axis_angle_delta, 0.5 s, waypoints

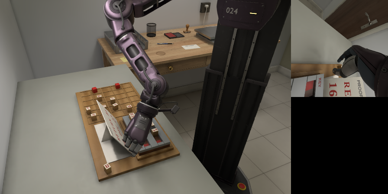R 497 -146 85, 8 -27 -96, 96 29 0, 12, tips 13 22 104, 13 57 105, 6 36 61, -8 34 55, -18 33 49. Base. Camera 874 130 591, -70 -44 -56, -54 84 0

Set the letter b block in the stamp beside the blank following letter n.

position: 6.7 -5.1 -0.9; rotation: -0.15 -0.01 -0.99 35.7; gripper: 1.2; thumb: 0.0 0.0 0.0; index: 0.0 0.0 0.0; middle: -0.1 0.1 0.1; ring: 0.0 0.0 0.0; little: 0.0 0.0 0.1
base: 0.0 0.0 0.0
